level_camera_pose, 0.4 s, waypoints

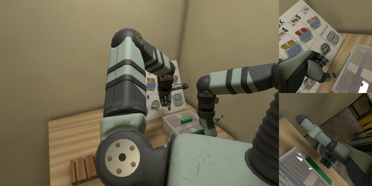R 288 516 547, -15 93 34, 38 37 -85, 18, tips 103 2 28, 16 32 94, 4 33 92, -9 35 93. L 159 474 722, 22 97 -13, 9 -15 -98, 35, tips 13 -15 105, 18 -63 105, 3 -63 105, -11 -63 102. Base. Camera 584, 1 49 87, 100 -3 0
R572629387485593534538537415018t500500500i500500500m500500500r500500500 L540618430522597487509485402035t500500500i500500500m500500500r500500500 B500500500

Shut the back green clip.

R574617383485593534538537415017t500499498 L540618430522597487509485402036
